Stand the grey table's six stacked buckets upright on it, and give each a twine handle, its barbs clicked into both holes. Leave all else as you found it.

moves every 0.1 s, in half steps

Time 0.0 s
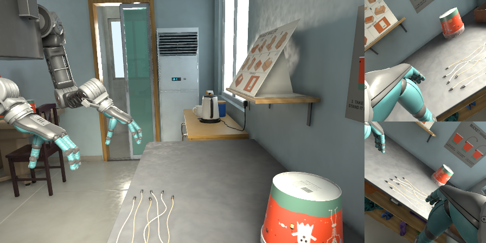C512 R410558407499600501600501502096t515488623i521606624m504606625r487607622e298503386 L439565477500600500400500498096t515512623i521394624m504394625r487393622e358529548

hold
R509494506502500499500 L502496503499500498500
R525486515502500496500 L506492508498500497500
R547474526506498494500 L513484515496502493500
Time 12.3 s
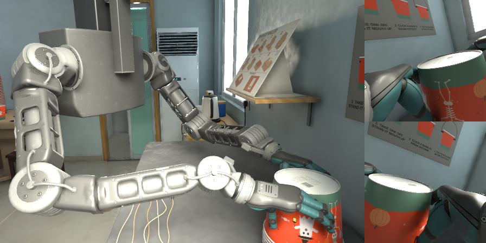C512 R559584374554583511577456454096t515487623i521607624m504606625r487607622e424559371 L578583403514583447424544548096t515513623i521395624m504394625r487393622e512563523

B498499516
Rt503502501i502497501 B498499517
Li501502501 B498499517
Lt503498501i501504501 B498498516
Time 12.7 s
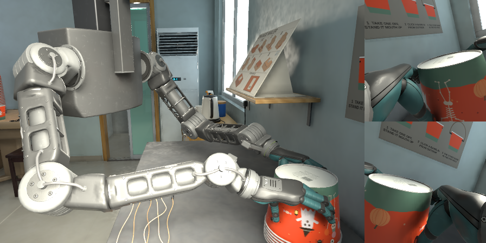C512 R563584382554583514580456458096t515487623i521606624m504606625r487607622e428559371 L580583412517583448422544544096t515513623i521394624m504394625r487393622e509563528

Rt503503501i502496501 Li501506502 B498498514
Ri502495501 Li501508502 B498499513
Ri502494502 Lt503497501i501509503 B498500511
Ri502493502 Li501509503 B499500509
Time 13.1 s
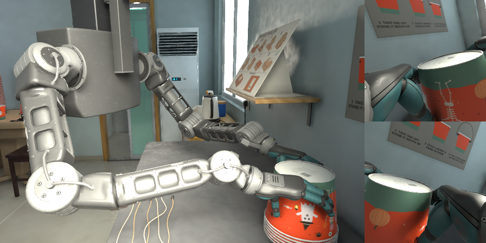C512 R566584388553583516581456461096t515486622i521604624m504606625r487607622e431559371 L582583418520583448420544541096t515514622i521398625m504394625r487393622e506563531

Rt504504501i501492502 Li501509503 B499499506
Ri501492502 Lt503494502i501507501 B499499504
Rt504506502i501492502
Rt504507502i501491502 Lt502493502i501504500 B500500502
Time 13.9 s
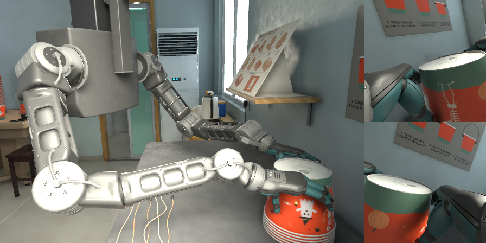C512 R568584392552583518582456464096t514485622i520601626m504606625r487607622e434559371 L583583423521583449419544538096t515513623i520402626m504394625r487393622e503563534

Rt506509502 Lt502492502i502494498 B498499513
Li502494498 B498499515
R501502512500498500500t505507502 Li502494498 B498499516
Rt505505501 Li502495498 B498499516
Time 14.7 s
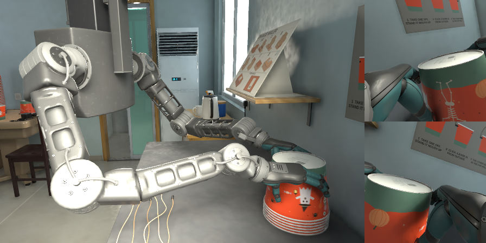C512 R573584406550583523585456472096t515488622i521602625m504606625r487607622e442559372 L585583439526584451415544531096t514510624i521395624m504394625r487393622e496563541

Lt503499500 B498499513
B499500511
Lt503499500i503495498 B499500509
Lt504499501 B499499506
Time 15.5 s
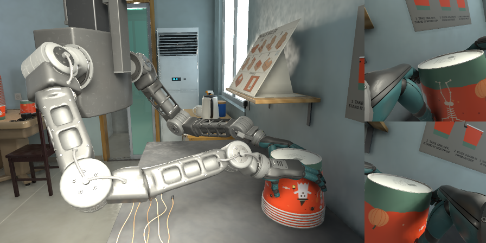C512 R575584412549583525587456476096t516488622i521601625m504606625r487607622e445559373 L586583446528583452414544527096t515512623i522393624m504394625r487393622e492563544

B499499507
Li501500500 B498499510
B498500512
Lt505498501i500502501 B498500514
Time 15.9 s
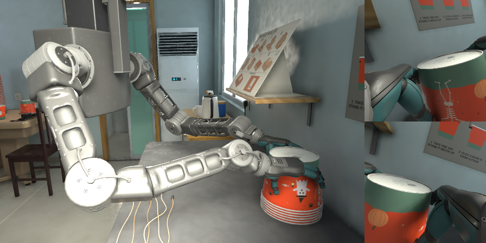C512 R576584416549583526587456478096t516488622i521600625m504606625r487607622e448559374 L586583449529583453414544525096t514512623i522391623m504394625r487393622e489563546

Ri502491502 B498499515
Rt502504501 Li501502501 B498499516
Li501502501 B497500516
Li501502501 B497499516
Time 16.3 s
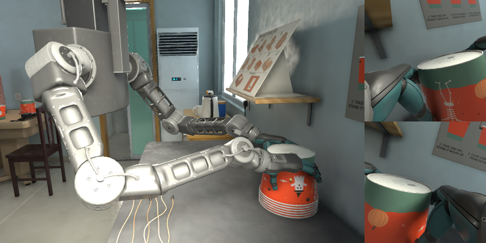C512 R578584424547583529588456483096t515488622i521600626m504606625r487607622e451559376 L586583458531583455413544521096t515513623i521392624m504394625r487393622e485563549

Lt505496501i501502501 B497499516
Li501503501 B498500516
B498500515
Lt504495502 B498499513
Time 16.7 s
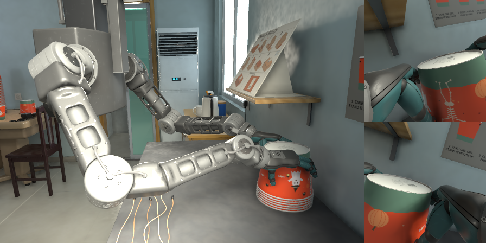C512 R579584432546583531589456487096t515488622i521600626m504606625r487607622e455559377 L585583466534583456412544516096t515514622i521394624m504394625r487393622e480563552

B498499510
B499500508
B499500506
Lt504494502
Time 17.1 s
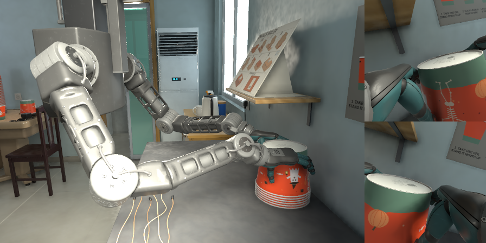C512 R579584436545583532589456489096t515488622i521600626m504606625r487607622e457559378 L585583471535583457411544514096t515513623i521394624m504394625r487393622e478563554

B500500502
B500500502
B499500504
B498500507
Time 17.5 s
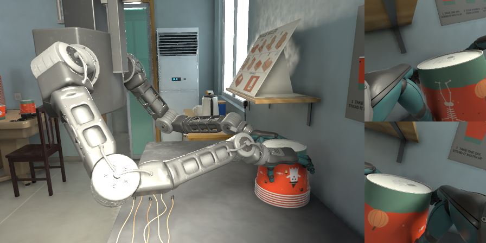C512 R580584437545583532589456490096t515488622i521600626m504606625r487607622e458559378 L585583472535584457411544513096t515513623i521394624m504394625r487393622e477563554

B498500510
Li501502500 B498500512
Lt504494502i500503501 B498499514
Li500504501 B498499515
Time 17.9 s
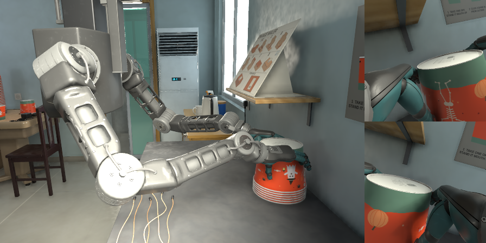C512 R580584443544583534590456493096t515488622i521600626m504606625r487607622e460559380 L584583478536584459411544510096t515513623i521395624m504394625r487393622e473563556

Rt502504500 Li501505501 B498500516
Ri501491502 Lt505493502i501506502 B497500516
Rt503504501 Li501508503 B497500517
Rt503503501 Li501509503 B497500517
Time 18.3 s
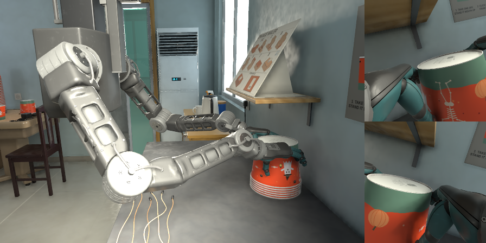C512 R580584451542583536590456497096t515488622i521600626m504606625r487607622e464559382 L582583486538584461410544506096t515513623i521396625m504394625r487393622e468563559

Li501508502 B498500516
Rt504504501 B498500514
Rt504504501 Lt504491503i501504501 B498500513
Lt503490503 B498500511
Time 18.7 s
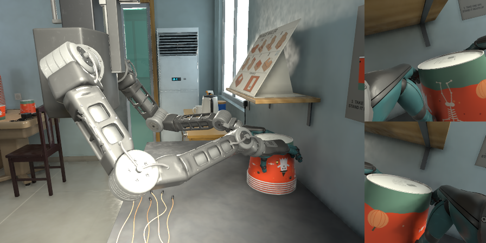C512 R580584459540583538590456501096t515488622i520599626m504606625r487607622e467559385 L581583494540583462410544502096t516514623i520399626m504394625r487393622e463563562

Ri502492502 Li501505501 B498500509
B499500507
Lt504490502i502505501 B500500505
Li502507502
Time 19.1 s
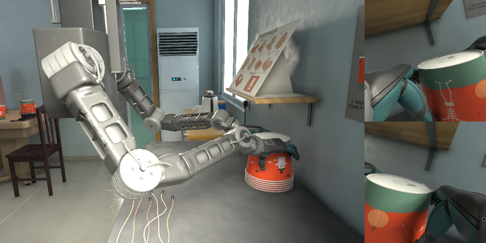C512 R580584463539583539590456503096t515488622i521600626m504606625r487607622e469559386 L580583498541584463410544500096t515512623i520399625m504394625r487393622e461563563

Li502508502 B500500501
Lt504490503 B499500503
Ri502492502 B498500506
Lt504490503 B498500509
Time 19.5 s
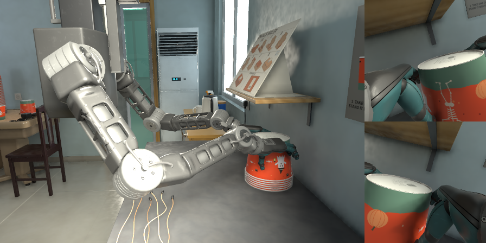C512 R580584464539583539590456504096t515488622i521600626m504606625r487607622e469559386 L580583499541584464410544499096t515513623i521400626m504394625r487393622e460563563

Lt504491502i501508502 B498500512
Ri503493502 Lt503492502 B498500513
Ri503493501 Lt503493501 B498500514
Ri503493501 Lt503493501 B498500516
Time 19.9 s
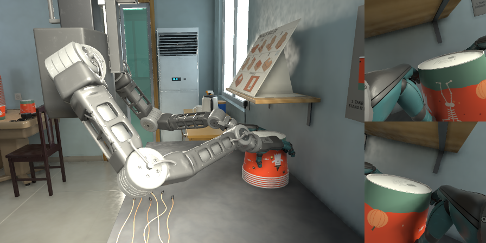C512 R579584470537583541590456508096t515488622i521600626m504606625r487607622e472559389 L578583506543584465410544495096t515513622i520400626m504394625r487393622e455563565

Ri502494501 Lt503494501 B498500517
Ri502495501 Lt504496501i502508502 B497500517
B497500516
Ri502494502 B497500516
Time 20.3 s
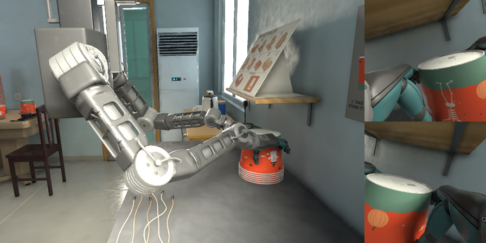C512 R578584479535584542589456512096t515489622i521600625m504606625r487607622e475559392 L575583514545583468411544491096t515512622i520401626m504394625r487393622e450563567

Ri502493502 Lt504496501 B498501515
Li502506501 B498501514
Li502505501 B498500512
B499500510
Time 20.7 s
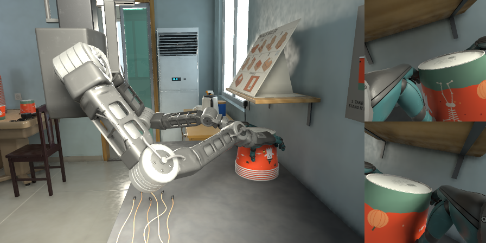C512 R577584486533583544588456516096t515489622i521600626m504606625r487607622e477559394 L572583521546583470411544487096t515512622i521401626m504394625r487393622e445563569

B499500507
Li502506501 B499500505
Ri501493501
B500500502
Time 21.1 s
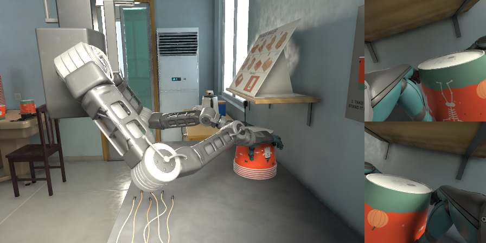C512 R576584489533583544588456518096t515489622i521600626m504606625r487607622e478559396 L571583524546584470411544485096t515512622i521401626m504394625r487393622e443563569

Li502505501 B500500504
Li502506502 B499500508
Ri502492502 B498500512
Ri502491502 Li502507502 B498501514
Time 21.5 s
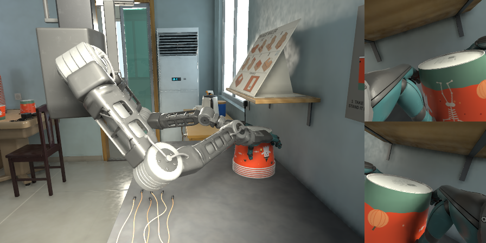C512 R576584492531584545588456520096t515489622i520600625m504606625r487607622e480559397 L570583527547584471412544483096t515512622i521400626m504394625r487393622e440563570

B498501515
Ri502492502 B497500515
Li502506501 B497500515
Li502505501 B498501513
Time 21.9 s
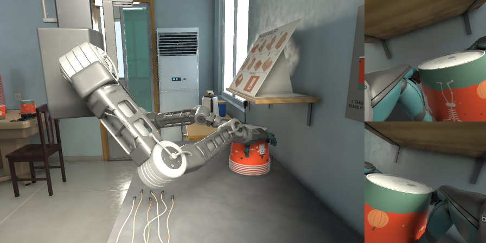C512 R574584500529584546587456524096t515488622i520600626m504606625r487607622e482559400 L566583534548583473413544479096t515512622i521401626m504394625r487393622e435563571

B499501509
Li501504501 B500500505
hold
hold
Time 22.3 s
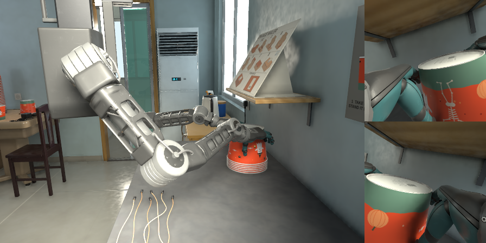C512 R573584503529584547586456525096t515488622i520599626m504606625r487607622e484559402 L565583538549584474413544478096t515512622i521401626m504394625r487393622e433563572

hold
Lt504497500
hold
Ri503492502
hold
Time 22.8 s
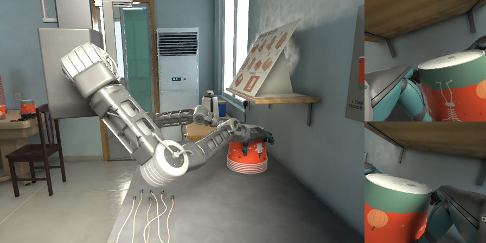C512 R573584503529583547586456525096t515488622i521599626m504606625r487607622e483559402 L565583538549584474413544478096t515511622i521400626m504394625r487393622e433563572

R482502505504498502500 L487500487496502501500t504497501
R461504500507494507500 L466500482488504503500
R433504494515492514500i502493501 L439500474477508506500
R408504490522490521500 L416502465470510509500
